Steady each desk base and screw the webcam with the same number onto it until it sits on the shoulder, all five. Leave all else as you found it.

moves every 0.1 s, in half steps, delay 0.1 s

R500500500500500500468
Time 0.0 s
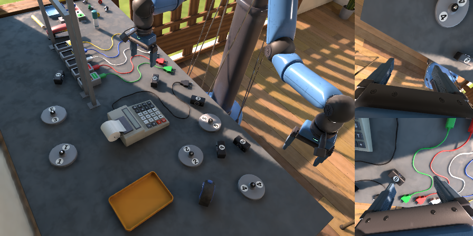C551 R480678470499600498420500559094e516634540 L618679362500600500418500557094e602632440

R504500498500518500500
R509502495500544500500
R511502492499568498500
R513502491499584498500
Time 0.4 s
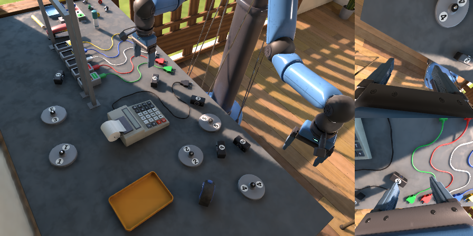C551 R481679468499600498442501581062e517634540 L618679362500600500418500557094e602632440

R516502491501592497500
R518502490501594497500
R517504489500594500500
R517506489500594500500
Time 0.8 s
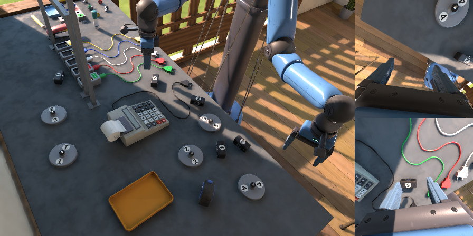C551 R485680466499600499510501600062e518634539 L618679362500600500418500557094e602632440

R518508488499594498500
R520510487499594498500
R521510488502594499500
R521512488502594499500
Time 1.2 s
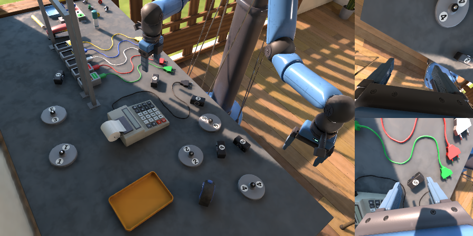C551 R490682463500600500579500561062e519633537 L618679362500600500418500557094e602632440

R518516488499592498500
R517518489499588498500
R512520493500574500500
R507522496500554500500
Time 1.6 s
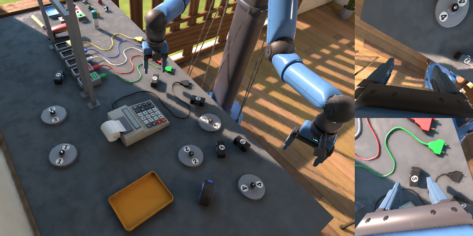C551 R493686461500600500600500509062e520633536 L618679362500600500418500557094e602632440

R504518498500532500500
R502506499500514500500
R500500500
hold
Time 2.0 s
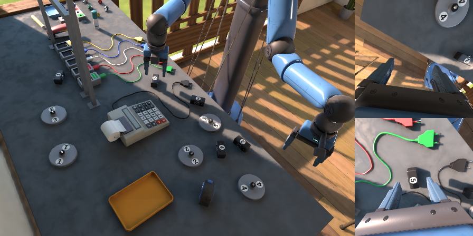C551 R493688461500600500600500493062e520633536 L618679362500600500418500557094e602632440

R500500500500498500490
R498510501
R498526501
R498536501
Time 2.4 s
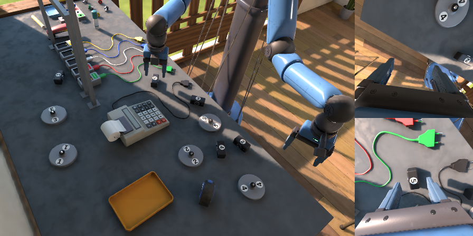C551 R493692461500600500600500494053e520633535 L618679362500600500418500557094e602632440

R498538501
R500532500
R500522500
R500512500
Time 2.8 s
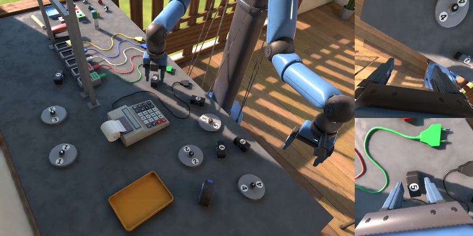C551 R493698461500600500600500494052e520632535 L618679362500600500418500557094e602632440

hold
hold
R501500502500500500460
R501500502500500500460
R500500500500500500460
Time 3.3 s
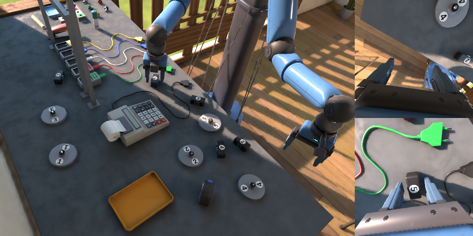C551 R493699461500600500600500494046e520633535 L618679362500600500418500557094e602632440

hold
R500498500500500500462
hold
hold
hold
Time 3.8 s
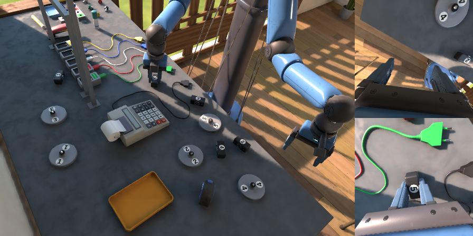C551 R493699461500600500600500494028e520632535 L618679362500600500418500557094e602632440

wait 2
R501476502497498499500
R501452502494496501500
R502444504484492504500
R506444506476486506500 L501498502
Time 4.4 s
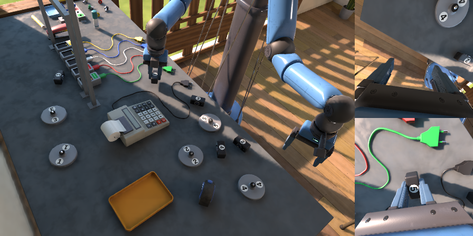C551 R493691461499600494600501498028e522635540 L618679362500600500418500557094e602632440

R506452511466480509500
R507462512458476514500
R510466515449474519500
R512466518442472523500
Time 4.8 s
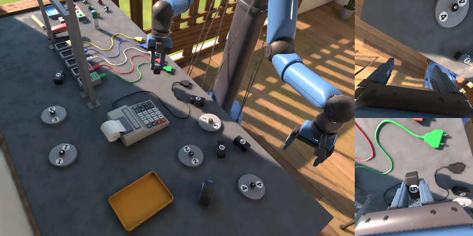C551 R495681463492592462598514513028e528643558 L618679362500600500418500557094e602632440

R512468521439474526500
R512468521440480528500
R510472518451488522500
R508478514464494513500
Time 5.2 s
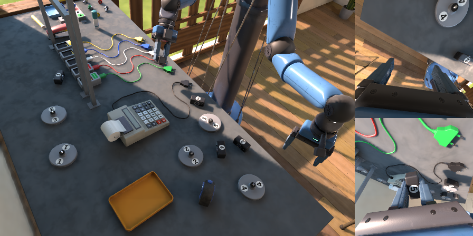C551 R497674468485566427591539517028e538646583 L618678362500600500418500557094e602632440

R505488509481498506500
hold
R499500498498500501500
hold
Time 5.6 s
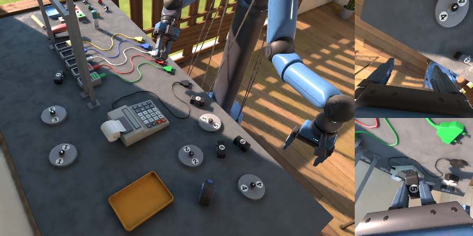C551 R498673469484559421589543514028e540646588 L618679362500600500418500557094e602632440

hold
hold
hold
B501501503
B506504512
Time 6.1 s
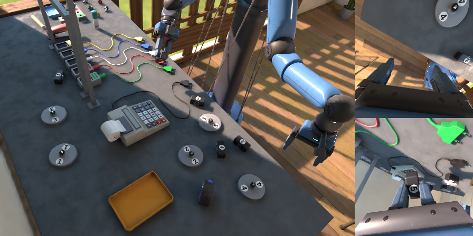C551 R498673468484559421589543514028e540646587 L619678362500600500417500556094e602632439

B512509525
B517514537
B522519548
B526522558
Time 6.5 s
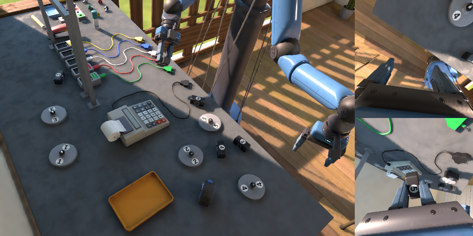C551 R504673451493559419587543524028e532646574 L635678359500600499412500547094e610632434

B529525566
B530527570
B531528572
B532528573
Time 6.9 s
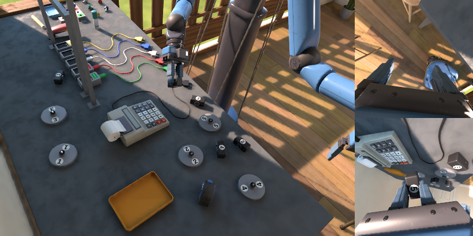C551 R518673423508559420581543540028e522646545 L664679357500600500405500530094e629632425

B531527571
B529525566
B526522558
B522518549
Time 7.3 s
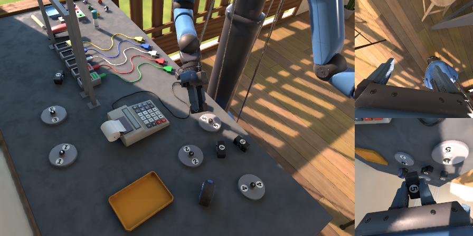C551 R540673395525559423571543556028e518646517 L698679361500600500400500509094e647632421

B517514539
B511509527
B506505513
R497496506
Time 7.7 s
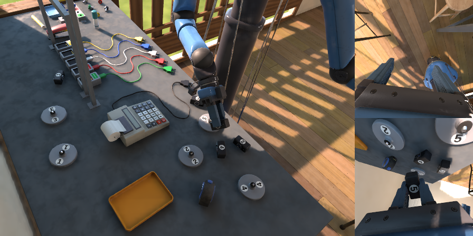C551 R554673383533559426565543563028e519646505 L714679366500600500400500498094e655632420

hold
hold
hold
hold
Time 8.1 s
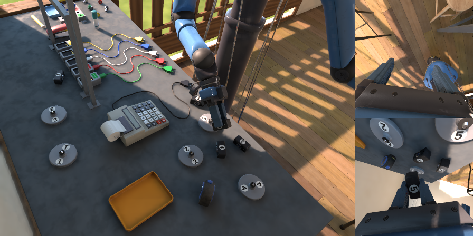C551 R553673384533559426565543563028e519646505 L713678367500600500400500498094e655632420

L497500499500502500460
L476492497494512501460
L451482493488526502460
L434468470478542501460
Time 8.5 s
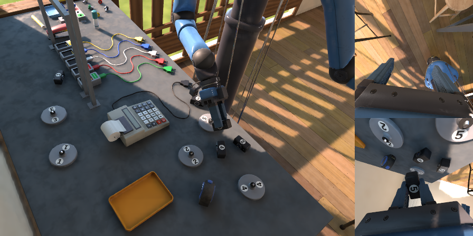C551 R554673383533559426565543563028e519646505 L710678366499600497400500505082e651635422

L425454443467556498460
L427448421463562495460
L428450410465564494460
L421456414468562492469
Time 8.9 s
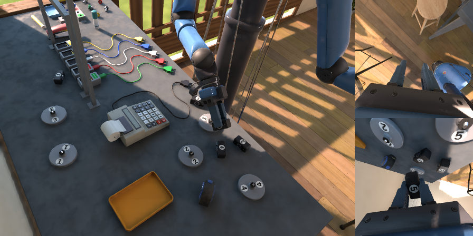C551 R553673384533559426565543563028e519646505 L693667352496596474411509546024e645637423

L409464425473560492500
L394474444477558495500
L383482461481556494500
L378490478484552495500
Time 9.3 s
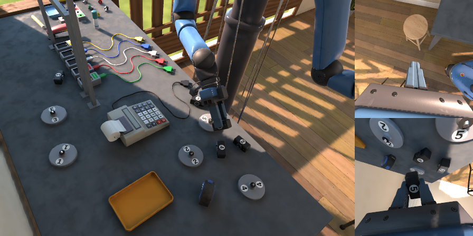C551 R554673383533559426565543563028e519646505 L668660337484590459446527580000e638639423

L376496490487550498500
L376502502487548498500
L378506510486548499500
L380510518487546501500
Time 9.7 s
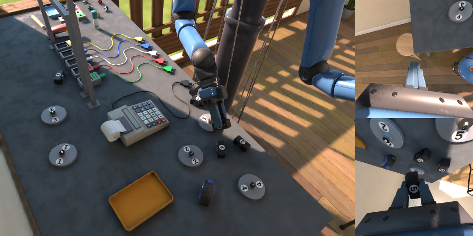C551 R553673383533559426565543563028e519646505 L644660337472587459475535590000e629642428

L379512525487544501500
L382514535485542501500
L386518542485538501500
L390522549483536502500
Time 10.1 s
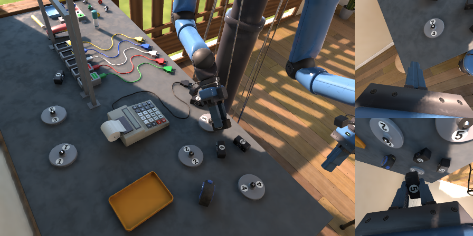C551 R553673383533559426565543563028e519646505 L617663343459582461506545589000e622645439

R499498503502498504500 L394524556483534502500
R499490514509488520500 L400528564483532502500
R498480526518476538500 L404530571481530503500
R497478536529468545500 L411532574480526504500
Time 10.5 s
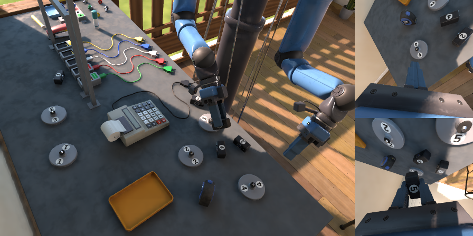C551 R553672386531566431556546569028e519646502 L594669356448577462527557578000e618646457

R496482543538464548500 L414536577479524503500
R495496553545460548500 L421540580479522503500
R492512561551456547500 L424542583479522503500
R492536561553458542500 L430544584477524499500
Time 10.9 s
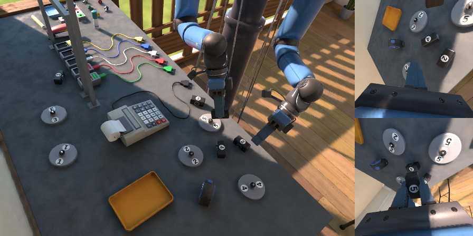C551 R552669396518591462516535592028e523646488 L575677374440570461539569561000e623643478

R494558556551462534500 L436548583476524497500
R494568540538472523500 L447548575477520499500
R497568520522484511500 L461542558478516498500
R499556510512492505500 L474534539483512498500
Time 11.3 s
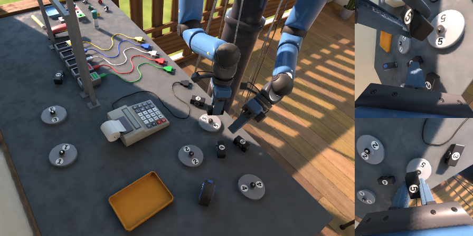C551 R551682406502600496488504599028e525645482 L562687391434563459549577541000e636638487

R499538503 L482528526488510500500
R500518500 L492516514
R500504500500500500500
hold
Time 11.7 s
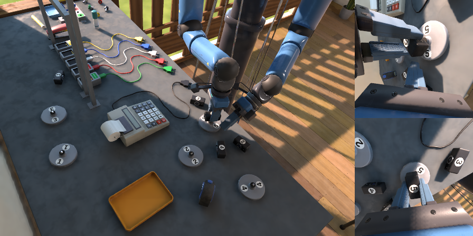C551 R551690407500600500485500599028e525645482 L559692396432561458552579532000e639638487

hold
R500500504 L495512507
R498502505 L491524512
R498504505 L494522510
R499504503 L497514504
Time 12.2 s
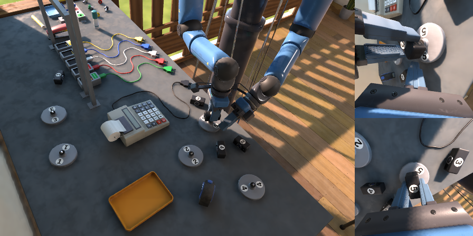C551 R550690408500600500485500599028e525645483 L558695397432561458552579532000e640638486

R500504500 L498508501
R500504500501500502500 L498508501
R500504500 L501506502
R500504500 L501506502
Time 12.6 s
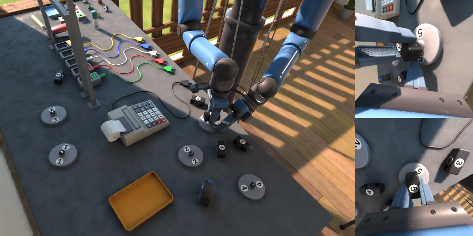C551 R550691408500600500485500599028e525645483 L557697397432561458552579532000e640638485

R500506500 L500508500
R500506500 L500510500
L500512500
hold
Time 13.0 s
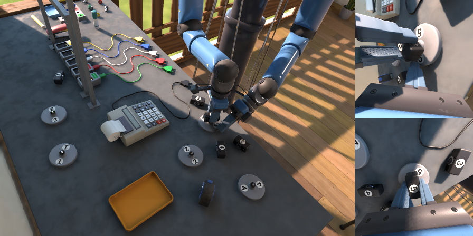C551 R550692408500600500485500599028e525645483 L557697397432560458551580532000e640638485

hold
R500502500500548500500 L500516500
R500502500500596500500 L500520500
R500502500500610500500 L500522500
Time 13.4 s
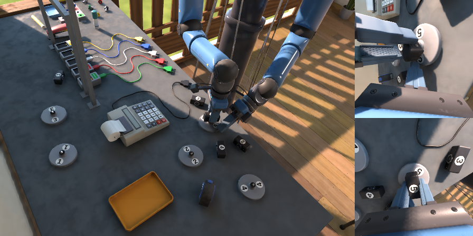C551 R550692408500600500511500599028e525645482 L557697397432559458550580532000e640638485

R500502500500612500500
R500502500500612500500
R500502500500612500500
R500502500500614500500
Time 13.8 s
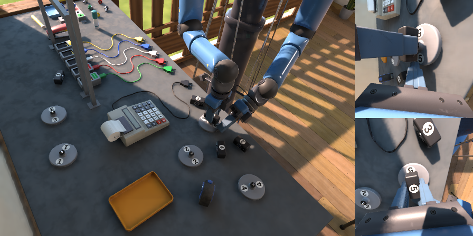C551 R550692408500600500582500557028e525645482 L557697397431559458550581531000e640638485

R500502500500614500500
R500502500500612500500
R500502500500612500500
R500502500500614500500
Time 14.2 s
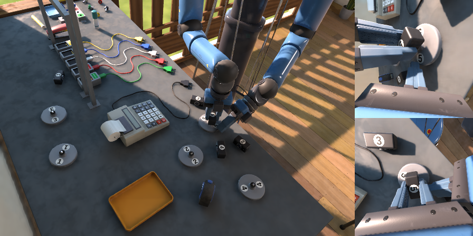C551 R550692408500600500593500464028e525645482 L557697397431559458550581531000e640638485

R500502500500614500500
R500502500500612500500
R501502502500612500500
R501502502500614500500
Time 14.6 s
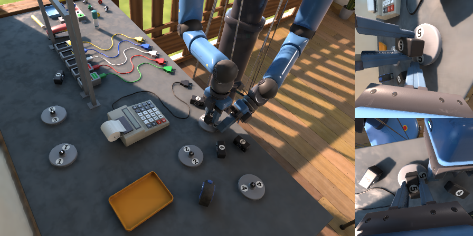C551 R550692408500600500543500410028e525645482 L557697397431559458550581531000e640638485

R501502502500612500500
R501502502500612500500
R501500502500614500500
R501500502500614500500
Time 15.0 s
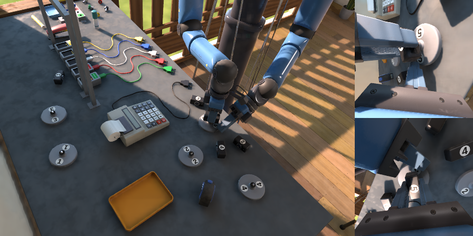C551 R550692408500600500459500409028e525645483 L557697397431559458550581531000e640638485

R501500502500604500500
R500500500500564500500
R500500500500522500500
hold
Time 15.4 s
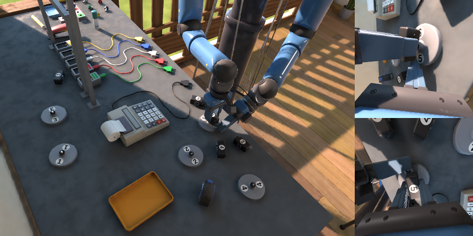C551 R550692408500600500415500448028e525645483 L557697397431559458550581531000e640638485

hold
R499500498
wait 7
R499500498500500500526
hold
hold
hold
hold
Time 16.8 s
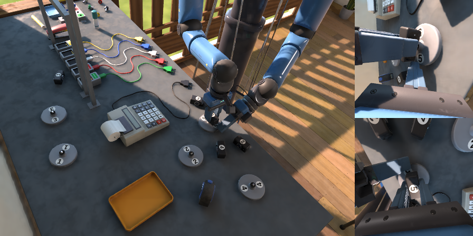C551 R550692408500600500414500449036e525645483 L557697397431559458550581531000e640638485

R498502496
R498496496500488500500
R499474498500446500500
R501458497503404501500
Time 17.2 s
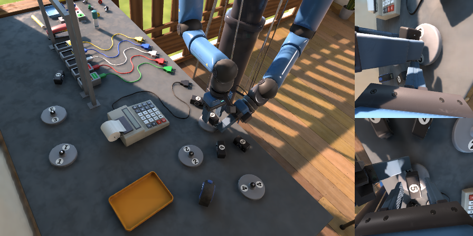C551 R550691408500600499420500440054e525645483 L557697397431559458550581531000e640638485

R501470497503386501500
R501492497500384500500
R498502496500384500500
R498502496502384499500
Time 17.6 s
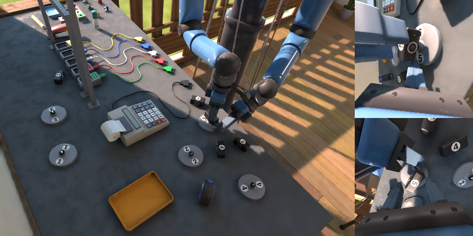C551 R550686408500600500505500400054e525645482 L557697397431559458550581531000e640638485

R498500496502384499500
R501500497500384500500
R499500498500384500500
R499502498500384500500
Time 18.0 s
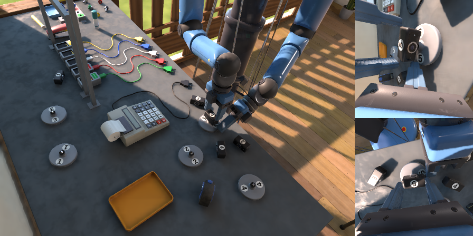C551 R551686408500600500581500441054e525645482 L557697397431559458550581531000e640638485

R498502496502384499500
R498502496502384499500
R498500496500384500500
R499500498500384500500
